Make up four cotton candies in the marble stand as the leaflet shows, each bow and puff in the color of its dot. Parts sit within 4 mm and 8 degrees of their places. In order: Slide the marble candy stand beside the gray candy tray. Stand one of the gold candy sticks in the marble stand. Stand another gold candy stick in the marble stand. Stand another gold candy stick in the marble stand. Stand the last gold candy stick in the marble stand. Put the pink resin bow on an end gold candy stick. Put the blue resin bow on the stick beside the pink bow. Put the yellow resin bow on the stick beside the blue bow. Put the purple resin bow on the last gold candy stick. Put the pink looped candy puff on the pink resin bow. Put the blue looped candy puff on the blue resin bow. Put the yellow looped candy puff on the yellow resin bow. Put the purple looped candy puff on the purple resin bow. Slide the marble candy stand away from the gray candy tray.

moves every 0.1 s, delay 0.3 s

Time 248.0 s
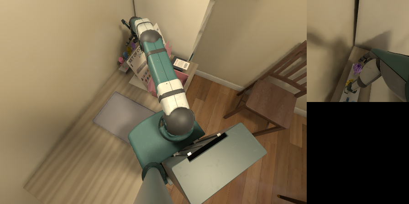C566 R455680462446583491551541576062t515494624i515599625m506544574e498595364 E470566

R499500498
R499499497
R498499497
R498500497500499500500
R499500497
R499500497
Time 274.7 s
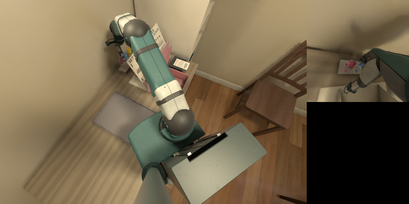C566 R442678423520591464456541580062t515494624i515599625m506544574e486577352 E470566

hold
R500499498
R499499497
R499499497
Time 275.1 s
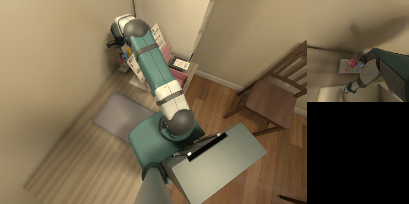C566 R442680423520591464456541580062t515494624i515599625m506544574e486577353 E470566

R500500497500499500500
R500500497
R500500497
R500500498
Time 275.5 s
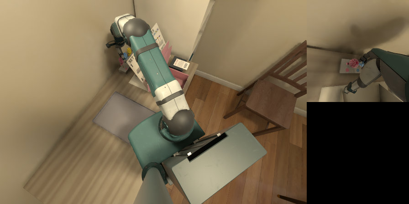C566 R442679422520591464455541580062t515494624i515599625m506544574e486576352 E470566

R500500499
hold
hold
hold
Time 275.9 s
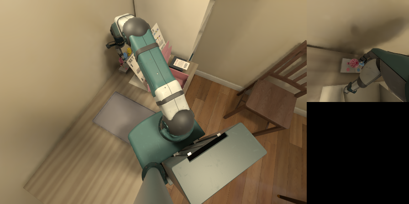C566 R442679421520591465455541579062t515494624i515599625m506544574e486575352 E470566

hold
R500500499
hold
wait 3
R500500501
